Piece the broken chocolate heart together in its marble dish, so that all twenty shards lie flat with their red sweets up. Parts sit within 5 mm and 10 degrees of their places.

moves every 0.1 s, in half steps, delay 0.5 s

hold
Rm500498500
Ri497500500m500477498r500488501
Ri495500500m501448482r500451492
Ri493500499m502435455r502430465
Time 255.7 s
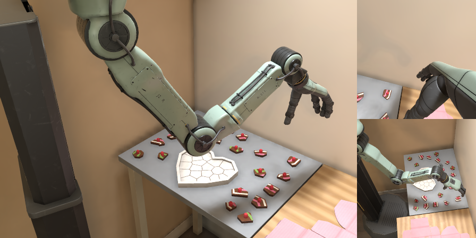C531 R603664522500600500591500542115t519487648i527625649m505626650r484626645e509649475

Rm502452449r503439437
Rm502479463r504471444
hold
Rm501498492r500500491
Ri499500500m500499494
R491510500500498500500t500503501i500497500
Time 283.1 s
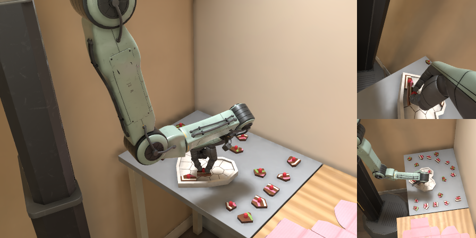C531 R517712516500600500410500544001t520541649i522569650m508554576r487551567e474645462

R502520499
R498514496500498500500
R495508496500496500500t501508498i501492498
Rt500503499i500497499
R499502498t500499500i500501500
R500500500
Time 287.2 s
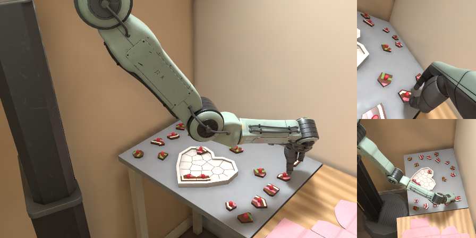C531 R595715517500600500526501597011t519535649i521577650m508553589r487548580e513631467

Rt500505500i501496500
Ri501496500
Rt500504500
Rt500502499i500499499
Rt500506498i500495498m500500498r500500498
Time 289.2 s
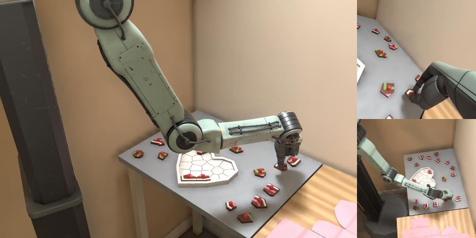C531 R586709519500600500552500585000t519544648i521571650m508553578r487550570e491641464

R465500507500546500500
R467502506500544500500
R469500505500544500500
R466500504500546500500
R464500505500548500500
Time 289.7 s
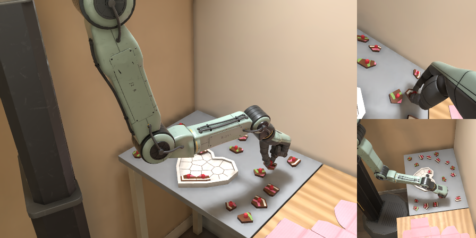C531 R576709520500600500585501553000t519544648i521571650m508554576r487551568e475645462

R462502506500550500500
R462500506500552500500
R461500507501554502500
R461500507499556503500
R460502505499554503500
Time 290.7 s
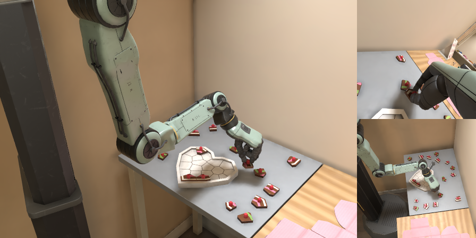C531 R557709523501600500594500467000t519544648i521571650m508554576r487551567e469646464

R469510505499542503500
R478512505500530504500
R486512503500518504500
R494508501499510503500
R498504501t502509498r500501500
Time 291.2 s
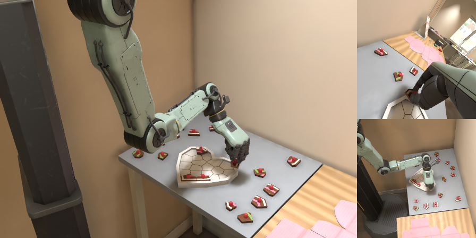C531 R545709524501600500562499422000t519544648i521571650m508554576r487551567e474643475

hold
hold
hold
R501510502
R504522503
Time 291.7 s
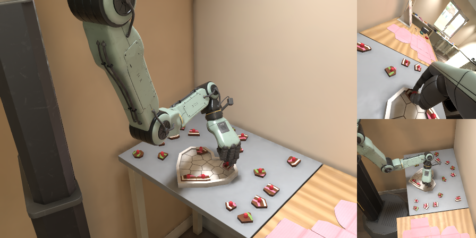C531 R540711525500600500544500410000t519544648i521571650m508554576r487551567e476642479

R503524501
R500520500
R502514499502498499500
R504508498t501507498i501493498
R504504498500498500500t500502499i500498499
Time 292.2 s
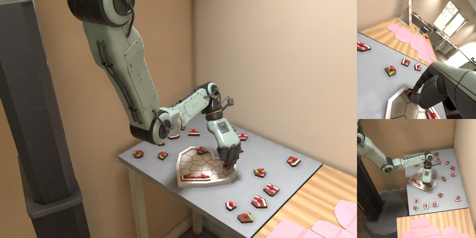C531 R540713525500600500544500410000t520544649i521571650m508554576r487552567e477642480

R502502499t500499500i500501500
R500500500
R500496500t500499500i500501500
Ri500501500
Rt500497500i499503500
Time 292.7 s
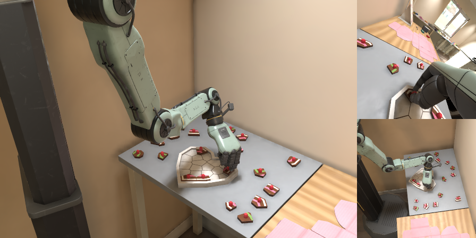C531 R541717525500600500545500411000t520544649i521571650m508554576r487552567e477642480

Rt500495500i499504500m500499502r500499502
Rt500494500m500501505r500498506
Rm500500506r500497508
R500496500m500497507r500498508
R500482500m500498507r500499506
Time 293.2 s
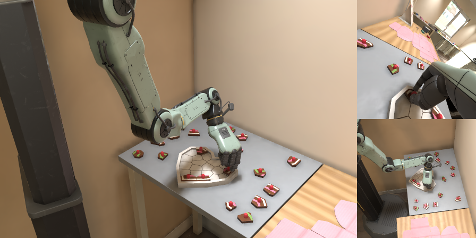C531 R541717525500600500546500411003t519542649i521573650m508554576r487552567e477642480

R498470496m500499506r500500504
R497472481500502500500m500501504
R493484461500506500500m500500503
R490494433500510500500m500500502
R486498408500512500500
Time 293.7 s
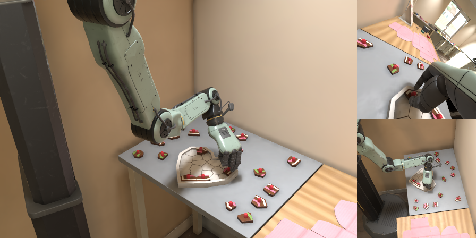C531 R541717525500600500546500411010t519536649i521577650m508553582r487549575e477642480

R483500396500514500500
R482502395500516500500
R484506398497514499500
R485510409497512499500
R489512431498510501500
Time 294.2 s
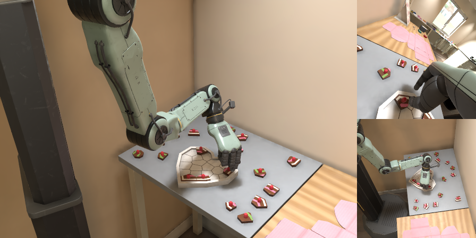C531 R540711517500600500542500409010t519536649i521577650m508552589r487549579e473644473

R493512452500508500500
R496510475499504498500
R497508490497502499500
hold
R500500500
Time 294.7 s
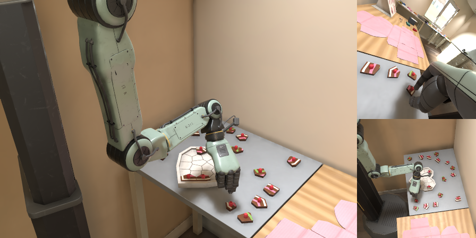C531 R535713487500600501529501404010t519536649i521577650m508552589r487549579e460647454

hold
hold
R514516502
R525534505t500502500
R520532503t500505500i500496500
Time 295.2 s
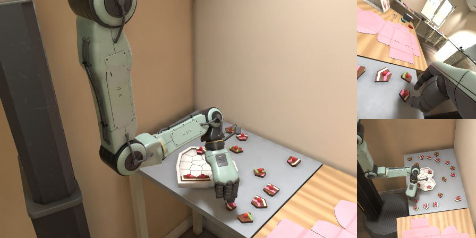C531 R534715482500600500526500403010t519536649i521577650m508552589r487549579e459647453

R507522501
R499512498t500505500
R497504499t500504500i500496500
Rt500504500i500496500
Rt500504500
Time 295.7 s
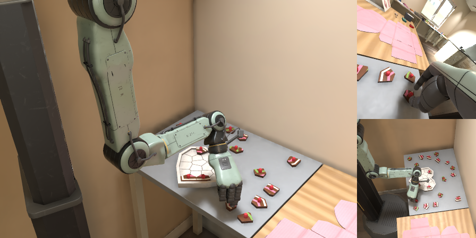C531 R538720482500600500526500403008t519537649i521576650m508552589r487549579e462647455

Rt500503499i500498499
Rt501506498i501494498m500500497r500500498
Rt501509497i501491497m500499496r500500496
R500496500t501509497
R500488500t501510497i502490497m500500496r500500497
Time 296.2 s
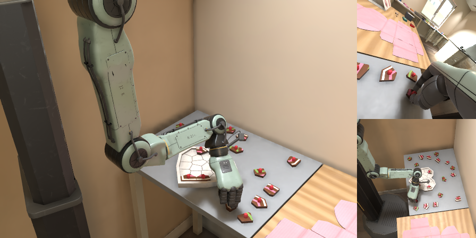C531 R538722482500600500526500403001t520542649i521572650m508552589r487549579e462647456

R500476500m500500496r500500497
R501468502500498500500m500500496r500500497
R500462509500492500500m500500496r500500497
R498462519500482500500i501491497m500500496r500501497
R496466531500468500500
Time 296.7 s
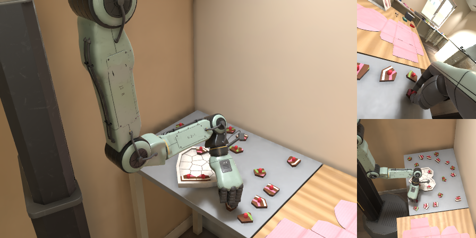C531 R538721482500600500526500403000t520544648i521571650m508551586r487549576e462647455

R494474541500458500500m500501497r500501497
R495486543500452500500
R495496543500450500500
R495500543500450500500m500501498r500501498
R496500540502450499500
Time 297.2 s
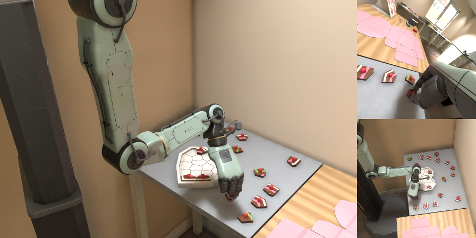C531 R537711487500600500540500408000t519544648i522571650m509552579r487550571e459647453

R497500538503450501500
R496500536503450501500
R496500536502450499500
R495500534502450499500
R497500533502450499500
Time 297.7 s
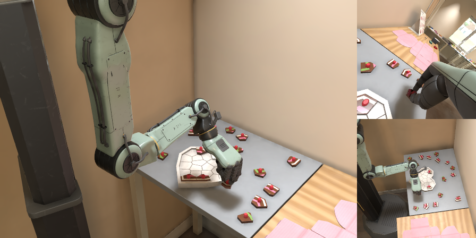C531 R536709498500600499577500436000t519544648i522571650m509553576r487551567e455647448

R499500532502448499500
R496500531503448501500
R495500530503450501500
R498504526502454499500
R498508523502458499500
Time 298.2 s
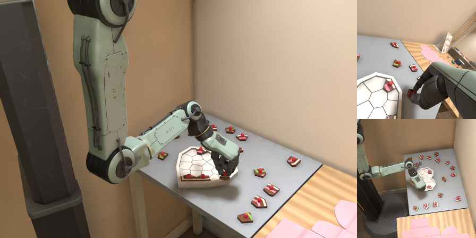C531 R535709508500600499598500479000t519544648i522571650m509554576r487551567e451646443

R498510519503468501500
R498510514501478502500
R499508507500486500500
R499506503
hold
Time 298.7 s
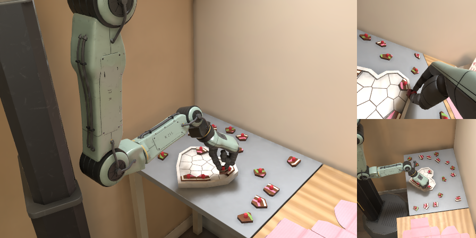C531 R534710516500600500597500525000t519544648i522571650m509554576r487551567e448645441

Rt502510497r500501500
hold
hold
R502512499500506500500
R503522501502512499500
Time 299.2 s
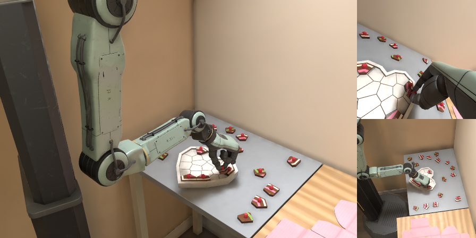C531 R534712518500600500593500537000t519544648i522571650m509554576r487551567e448645441

R501524502
R500522500500502500500
R504514498
R505506497500498500500t502507498i501493498
R504504498500496500500t500502499i500498499
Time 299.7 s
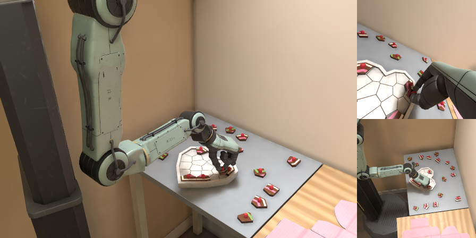C531 R534714518500600500595500532000t520544649i522571650m509554576r487552567e449646442

Rt500499500i500501500
R500500500
R500496500t500499500i500501500
Ri500501500
Rt500497500i499503500
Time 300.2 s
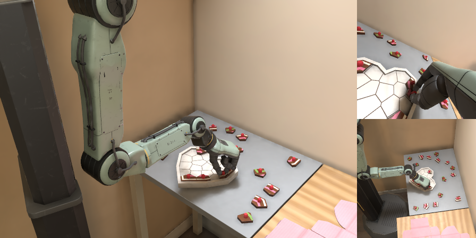C531 R535717518500600500595500532000t520543649i522571650m509554576r487552567e449646442

Rt500495500i499504500m500500501r500499501
Rt500495500m500499506r500498506
R500496500m500499505r500496508
R500482500m499499509r500498509
R501468502t500499500m499500505r500499506
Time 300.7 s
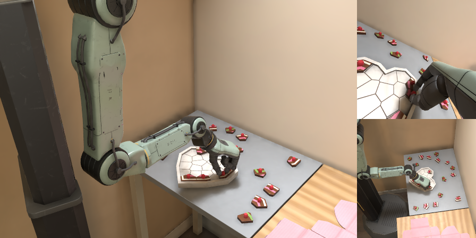C531 R535717518500600500594500533003t520541649i521573650m509554576r487552567e449646442

R499472516500494500500m500501505r500500504
R500484538500488500500m500500503
R502494564498480501500m500500503r500500502
R502498587498472501500m500500503
R502500600500468500500
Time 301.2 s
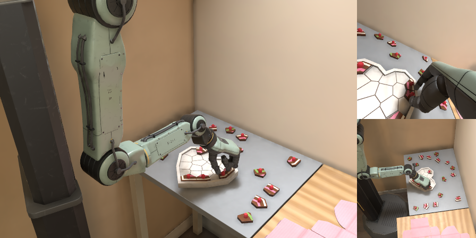C531 R535714518500600500594500533009t519536649i521577650m508552584r487548577e448646442

R503500602503468501500m500500502
R501498603503466501500
R501498603501466502500
R501500603501468502500
R501500603503468501500
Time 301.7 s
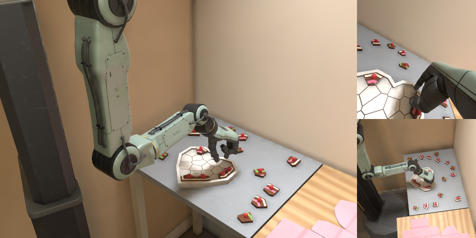C531 R535712537500600499585500552010t519536649i521577650m508552589r487548580e457647451

R503500602502466499500
R504498604502466499500
R501498603503466501500
R502500600503468501500
R502504591503472501500
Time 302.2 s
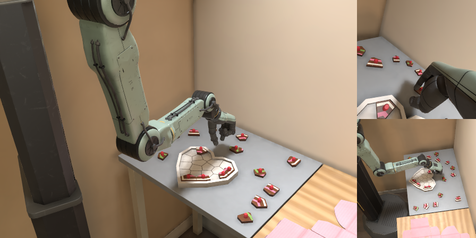C531 R535712565500600499565501576010t519536649i521577650m508552590r487548580e471645469

R501506580500474500500
R502510564500478500500
R503512550503484501500
R502510530503490501500
R502506513
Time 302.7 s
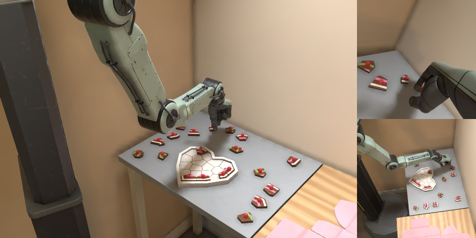C531 R536712593500600499539501592010t519536649i521577650m508552590r487548580e484636492

hold
hold
R500500500
hold
hold
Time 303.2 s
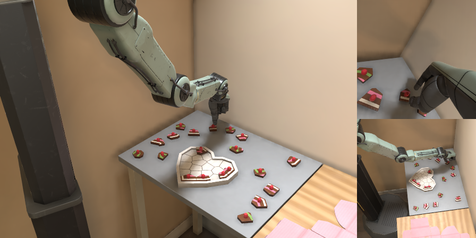C531 R536715605500600499526501597010t519536649i521577650m508552590r487548580e492626506

hold
hold
R499498498
Re496516493
R500498500e495528491
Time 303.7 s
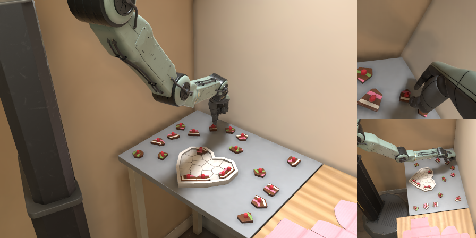C531 R536715605500600500526500596010t519536649i521577650m508552590r487548580e492626506

Re495536489
Re495540489
Re495544489
Re495546491
Re496544493
Re497540495
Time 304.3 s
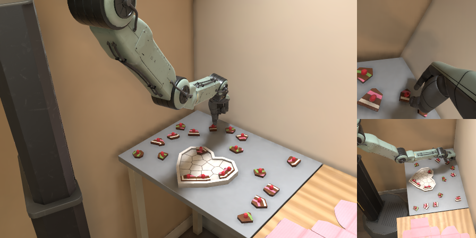C531 R536715605500600500526500597010t519536649i521577650m508552590r487548580e491629505

R500502500e498534496
Re499526498
hold
hold
hold
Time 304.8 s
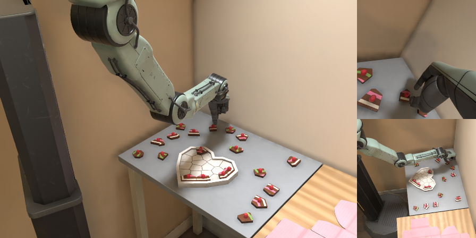C531 R536715605500600500526500596010t519536649i521577650m508552590r487548580e489643502

hold
R490518503502498499500
R480534506t500501500i500499500
R484536504t500505500i500496500
R495522503
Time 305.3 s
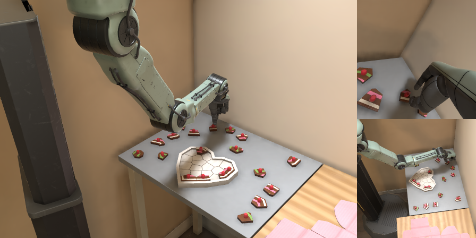C531 R536715605500600500526500596010t519536649i521577650m508552590r487548580e489647501

R500512500t500505500i501496500
Rt500504500i501495500
Rt500504500
Rt500502500i500498500
R500502500t500503499i500497499m500500499r500500499
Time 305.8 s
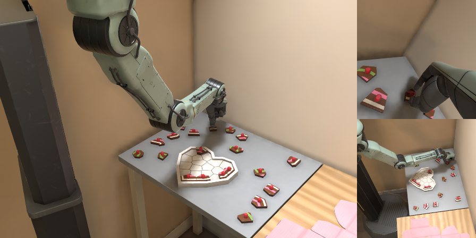C531 R534720606500600500525500597008t519537649i521576650m508552590r487548580e488647502

Rt501507498i501493498m500500497r500500497
Rt501510497i501491497m500499496r500500496
R500496500m500500496
R500490500t501511497i502490497m500500496r500500496
R500476500m500500496
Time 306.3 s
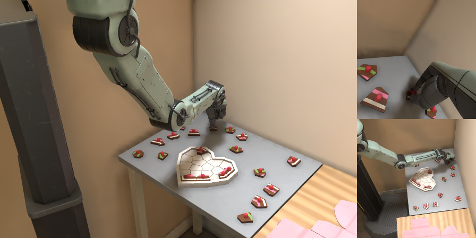C531 R534722606500600500525500597001t519542649i521571650m508552589r487548579e488646502

R500466496m500500496r500500497
R500460482t501510497i501490497m500500496r500501497
R498462461
R495468433498498501500m500500496r500501497
R493474412498496501500
R493484400500496500500m500501497r500501497
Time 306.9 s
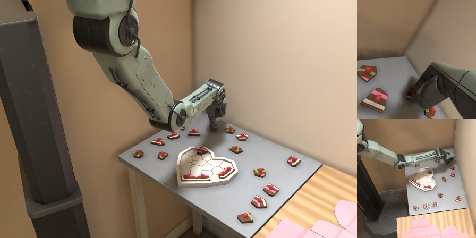C531 R534719606500600500525500597000t520543649i522570650m508552583r487548574e488647502

R492496396500496500500
R493502394498496501500
R493502395498496501500m500501499r500501499
R493502395498496501500
R493502394498496501500
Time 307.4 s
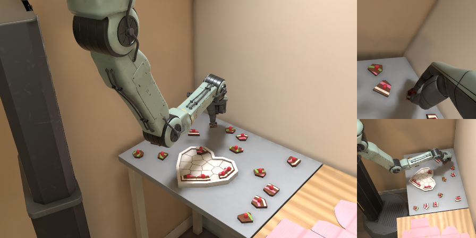C531 R533710592500600500524499597000t520543649i521570650m508552578r487550570e483654489

R493502394498496501500
R493502394498496501500
R493502395496496502500
R493504395496496500500
R494506402497496499500
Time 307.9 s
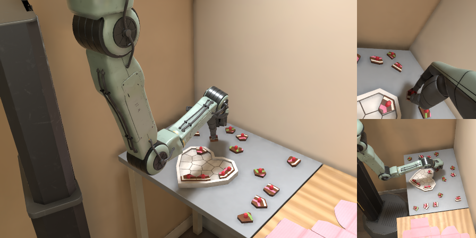C531 R530709560501600501521499598000t520543649i521570650m508554576r487551567e470662464

R493508412498496501500
R496512430
R498514452498498501500
R500512473
R499508489
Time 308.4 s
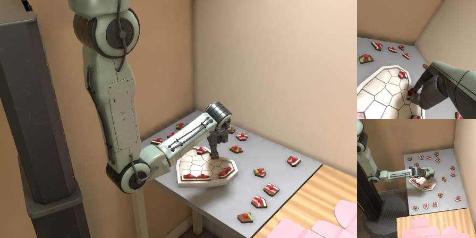C531 R529709534501600501517499598000t520543649i521570650m508554576r487551567e459664453

R498504496
hold
hold
hold
R502512499500498500500
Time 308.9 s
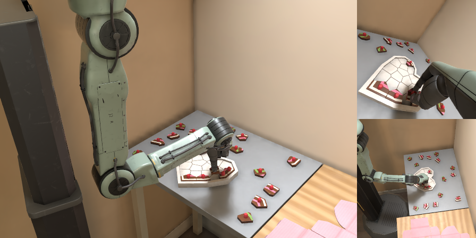C531 R527711518500600501515499599000t520543649i521570650m508554576r487551567e451663449

R502522499500496500500
R500524500
R500520500500498500500
R501514497
R503506496500496500500t500507498i501492498
R501504497t500502499i500497499
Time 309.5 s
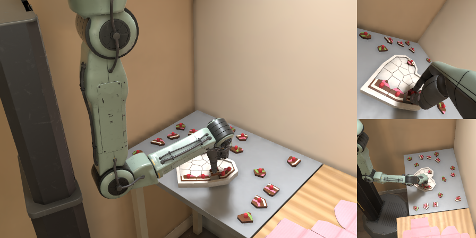C531 R527714517500600500514500599000t520543649i521570650m508554576r487551567e451663449

Rt500499500i500501500
hold
R499498498t500499500i500501500
Rt500499500i500501500
R500498500t500497500i499503500
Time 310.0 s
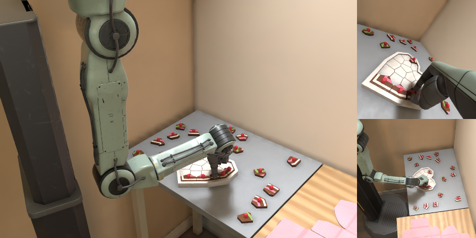C531 R528718517500600500511500599000t520543649i521571650m508554576r487551567e451663450

Rt500494500i499505500m500499503r500499503
Rt500495500m500500505r500498507
Ri500502500m500499509r500498509
R500496500m500500506r500498508
R500482500m499501505r500499505
